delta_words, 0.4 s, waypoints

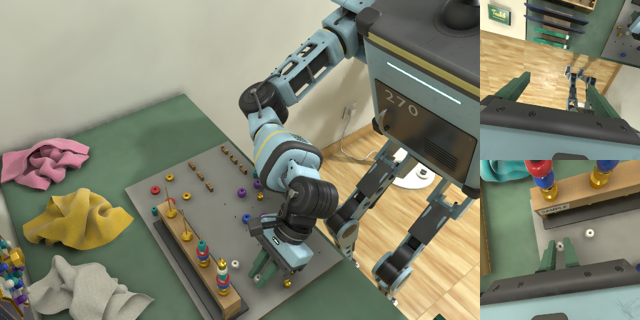R 38 693 350, -43 86 -29, -57 -1 82, 16. L 390 391 252, 0 100 0, -57 0 82, 110. Base. Camera 743, 0 72 70, 100 0 0

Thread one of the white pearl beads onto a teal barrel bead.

R left 37 up 83 away 19 close 8 L right 0 B500500500
